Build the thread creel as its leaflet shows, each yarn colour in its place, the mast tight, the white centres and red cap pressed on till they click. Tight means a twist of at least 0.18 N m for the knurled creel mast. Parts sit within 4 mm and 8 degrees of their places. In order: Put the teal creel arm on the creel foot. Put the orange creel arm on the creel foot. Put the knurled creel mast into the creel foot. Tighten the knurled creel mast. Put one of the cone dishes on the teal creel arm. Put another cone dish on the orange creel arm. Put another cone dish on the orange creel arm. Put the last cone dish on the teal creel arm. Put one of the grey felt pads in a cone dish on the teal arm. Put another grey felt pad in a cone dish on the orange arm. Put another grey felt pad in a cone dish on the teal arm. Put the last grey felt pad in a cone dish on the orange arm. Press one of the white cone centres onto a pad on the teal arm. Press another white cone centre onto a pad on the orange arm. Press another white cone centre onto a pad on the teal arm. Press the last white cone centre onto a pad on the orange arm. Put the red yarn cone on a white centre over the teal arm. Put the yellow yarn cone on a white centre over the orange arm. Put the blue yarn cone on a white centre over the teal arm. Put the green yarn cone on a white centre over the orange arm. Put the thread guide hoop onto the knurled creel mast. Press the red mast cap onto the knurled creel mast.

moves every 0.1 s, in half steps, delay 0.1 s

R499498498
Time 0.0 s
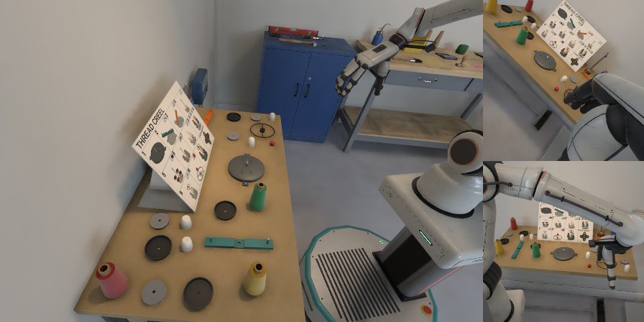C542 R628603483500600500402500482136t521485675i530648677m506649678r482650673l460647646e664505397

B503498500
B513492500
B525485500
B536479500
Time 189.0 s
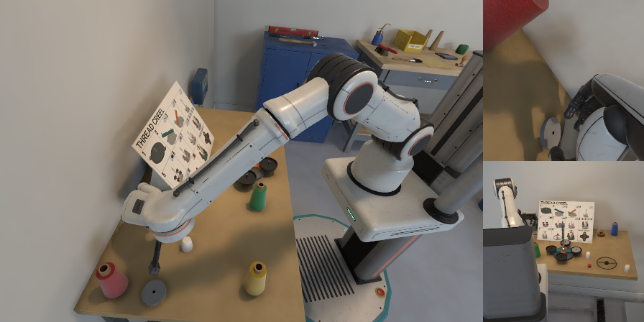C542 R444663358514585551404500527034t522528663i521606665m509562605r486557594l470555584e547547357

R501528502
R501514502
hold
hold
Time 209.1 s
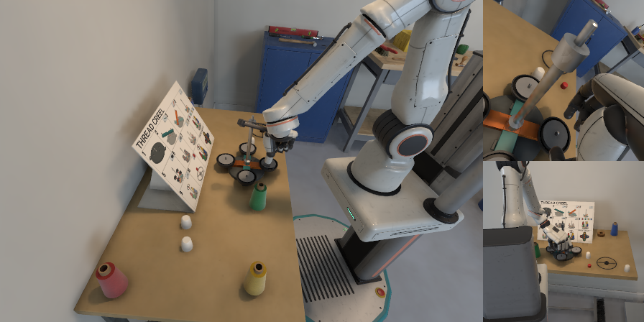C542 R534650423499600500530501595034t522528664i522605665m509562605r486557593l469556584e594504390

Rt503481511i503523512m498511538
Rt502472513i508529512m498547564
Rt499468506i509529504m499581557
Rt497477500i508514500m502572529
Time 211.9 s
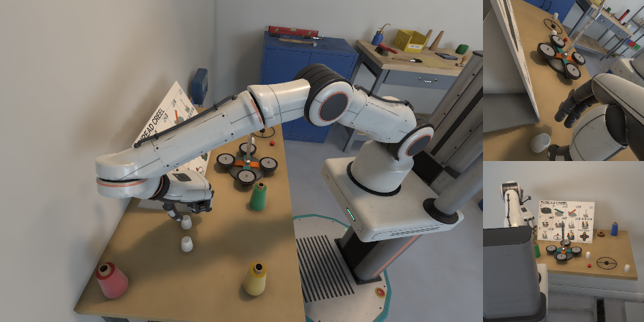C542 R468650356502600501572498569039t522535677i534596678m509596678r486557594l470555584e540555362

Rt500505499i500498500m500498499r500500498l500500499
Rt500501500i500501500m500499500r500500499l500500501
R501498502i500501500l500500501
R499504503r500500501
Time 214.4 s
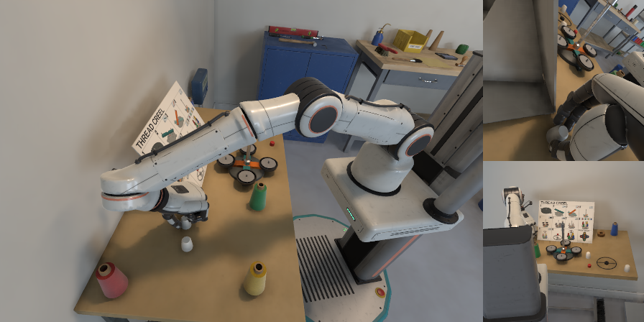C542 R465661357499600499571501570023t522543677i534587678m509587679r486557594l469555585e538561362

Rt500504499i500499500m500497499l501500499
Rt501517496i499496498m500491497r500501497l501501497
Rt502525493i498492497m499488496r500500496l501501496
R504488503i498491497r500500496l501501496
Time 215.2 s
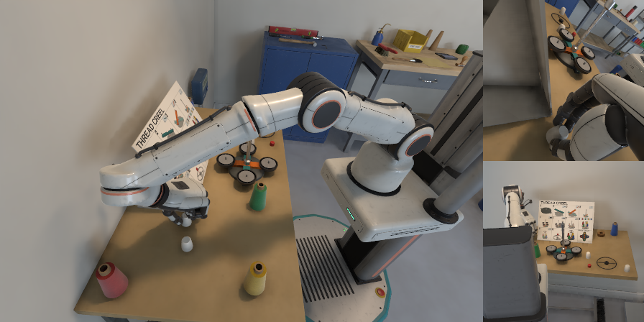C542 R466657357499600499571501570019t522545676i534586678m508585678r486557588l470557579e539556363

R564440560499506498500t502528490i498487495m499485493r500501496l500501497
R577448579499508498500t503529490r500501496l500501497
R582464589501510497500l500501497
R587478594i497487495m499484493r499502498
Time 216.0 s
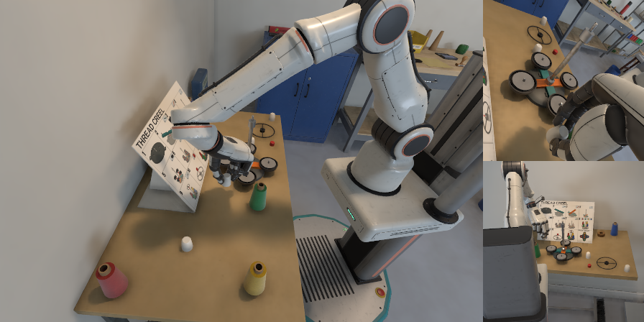C542 R497641389498600498575503566018t522545676i533585678m508585678r486560580l469559573e563520380

R567504566504494498500
R546514545504496498500
R527522525
R512518512
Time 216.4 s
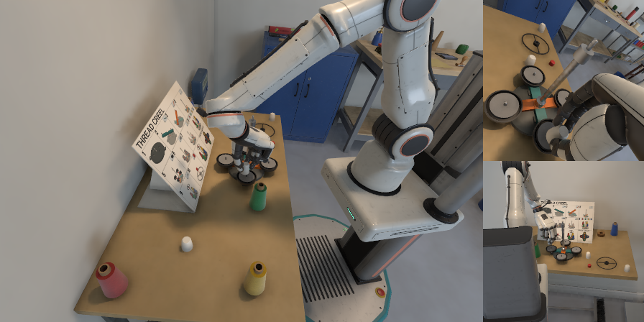C542 R511642403498600498571503570018t522545676i533585678m508585678r486561580l469560572e574513385

hold
hold
hold
hold
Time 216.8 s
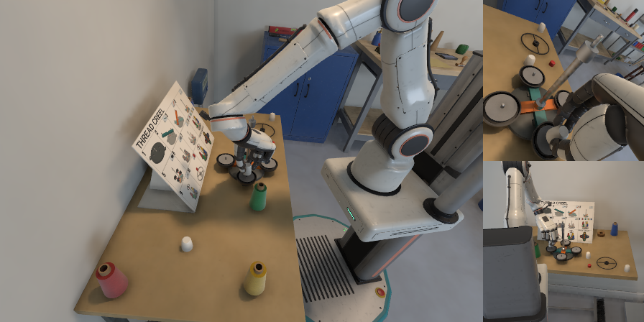C542 R513645404499600499571501570018t522545676i533585678m508585678r486561580l469560572e573513385

R500502500501500497500
R500508500499500494500
R500510500499500494500
R501510502
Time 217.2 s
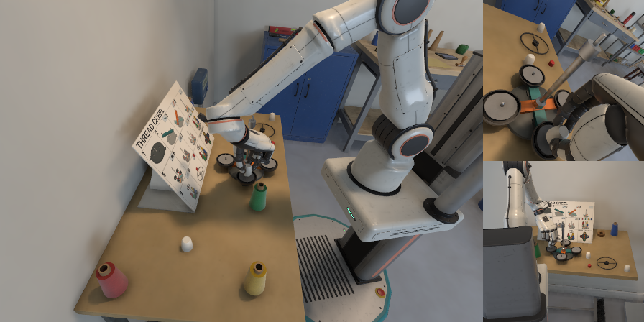C542 R513646404502600499571499570018t522545676i533585678m508585678r486561580l469560572e571514385

R503508501
R503508501
R503508501
R501510502
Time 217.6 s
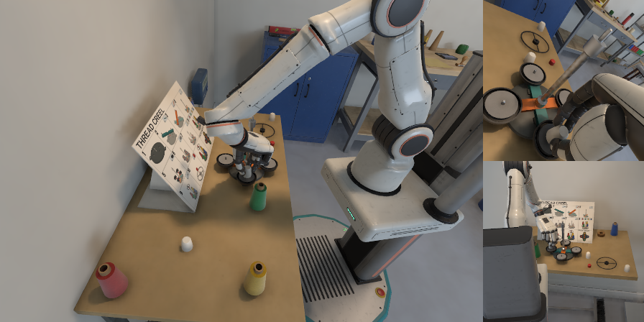C542 R513648404503600499571499570018t522545676i533585678m508585678r486561580l469560572e569516385

hold
hold
R503500501
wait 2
R502506499
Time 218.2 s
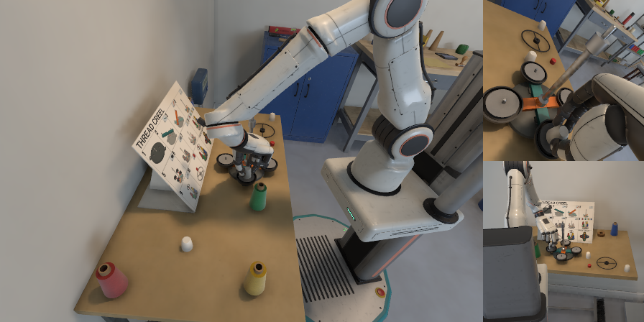C542 R513649404502600499571499570018t522545676i533585678m508585678r486561580l469560572e568516385

R502516499
R503520501
R503524501
R503524501
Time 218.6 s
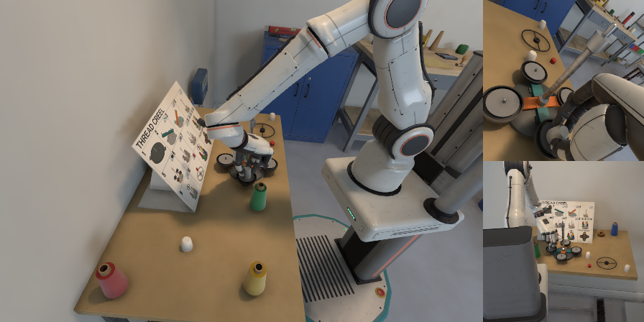C542 R513650404502600499571499570018t521545676i533585677m508585678r486561580l469560572e568516385

hold
R503516501
R503508501
R503502501
R503496501
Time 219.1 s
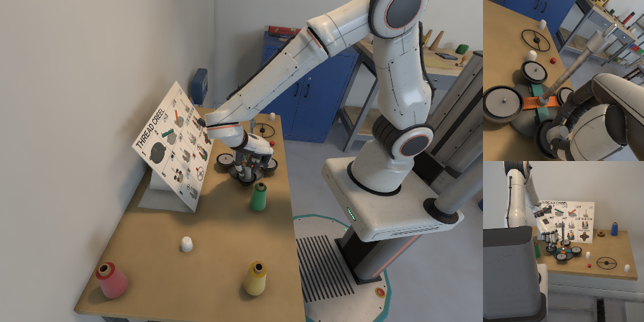C542 R513649404502600499571499570018t521545676i533585677m508585678r486561580l469560572e568516385

R503494501
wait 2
R501498502t502520494i499491497m500490496
Rt500505499i500498499m500498499
Rt500499500i500501500m500501500
R501500502t500499500i499502500m500501500
Rt500499500i499502500m500502500
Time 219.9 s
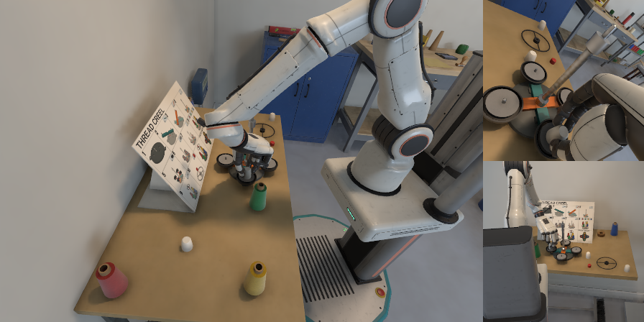C542 R513649404503600499571499570020t521544677i534586677m508586678r486561580l469560572e568516385

R502498499t500498500i500502500m500502500
R502496499t500494500i500507500m500509500r500499502l500499502
R503492501t500493499i500508500m500510499r500500505l501497507
R503482501t500496500m500506500r500499506l501498505
R500472500t500499500r500499504l501498507
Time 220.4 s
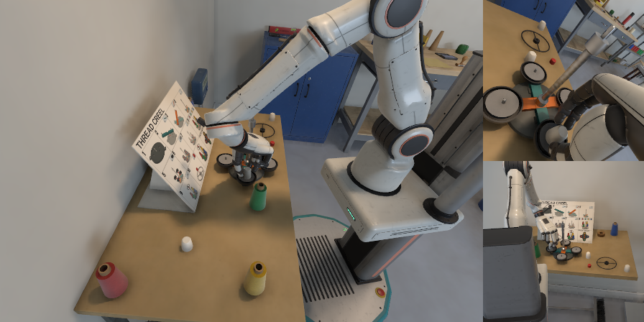C542 R513648404503600499571499570035t521537676i533593678m508595678r486561582l469558575e568516385

R494466492500498500500r500496506l501499506
R485464478t500501500r500497505
R469470453500496500500r500498505
R453480429501494502500r500500503l501500502
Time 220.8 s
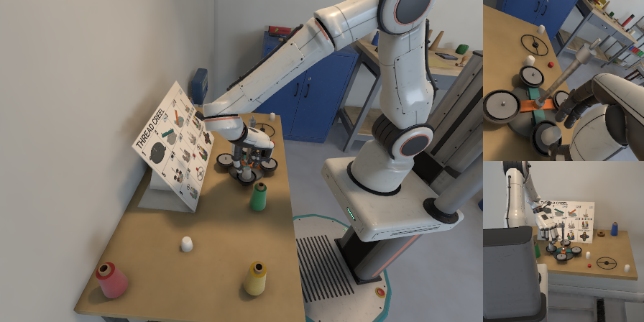C542 R511642402503600499571499571038t521536676i533596678m508596678r486557590l470556583e571514384

R441492408501492502500r500500503
R435502400500492500500
R434510394498490501500
R436516393497490504500
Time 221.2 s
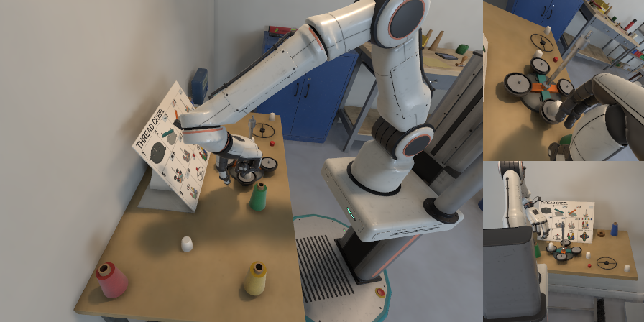C542 R501639386502600500567498574038t521537676i533596678m508596678r486557593l470556585e564520376

R436518393497490504500
R435520396497488504500
R437518395497484504500
R440518396497480504500
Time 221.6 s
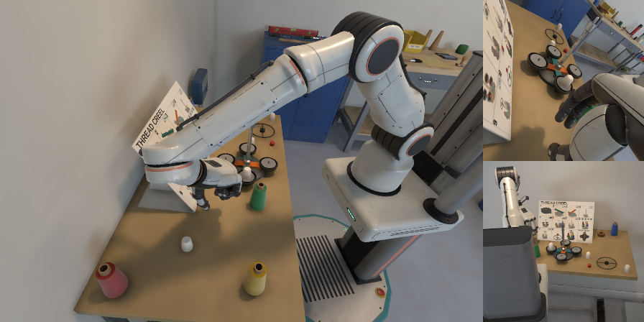C542 R484643360502600501561498579038t521537676i533596678m508596678r486557594l470556585e554533364

R451520410497478504500
R461526428497480504500
R476528454495486504500
R487528477
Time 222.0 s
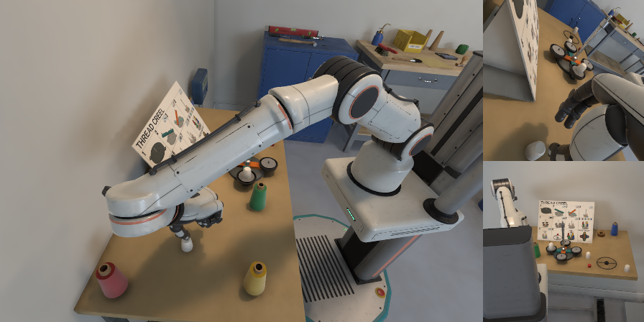C542 R474647340502600501549498587038t521537676i533596678m508596678r486557594l470556585e547548353

R495516494497496504500
hold
hold
hold
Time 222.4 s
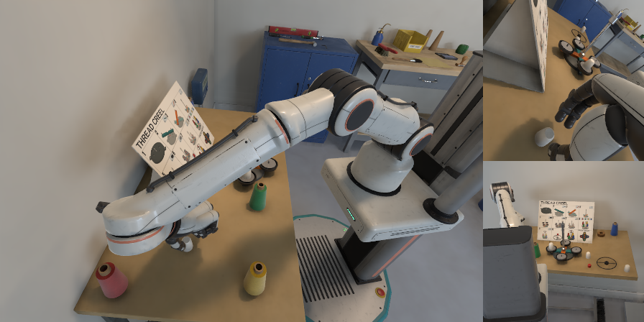C542 R472651337500600500546500589038t521537676i533596678m508596678r486557594l470556585e547551351

R494518507
R487538510498502501500
R489546510
R495536504
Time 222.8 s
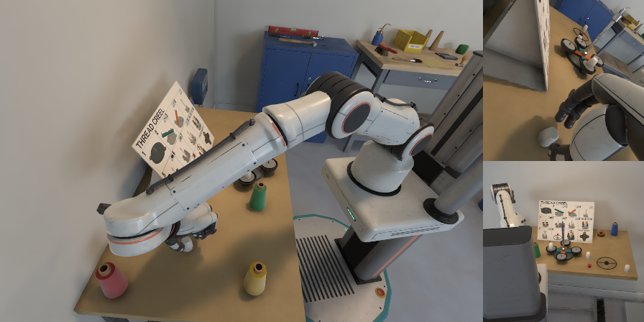C542 R470656338500600500546500589038t521537676i533596678m508596678r486557594l470556585e545554351

R499520503
hold
hold
hold
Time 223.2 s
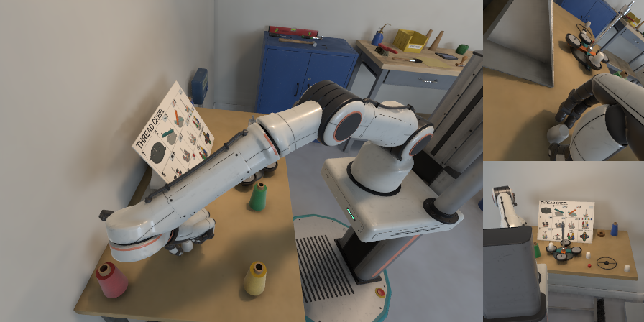C542 R469661338500600499546501589038t521537676i533596678m508596678r486557594l470556585e544557351

Rt500502500i500499500m501496499
Rt500505500i500497500m501494499
hold
Rt500504500i500497500m500496500
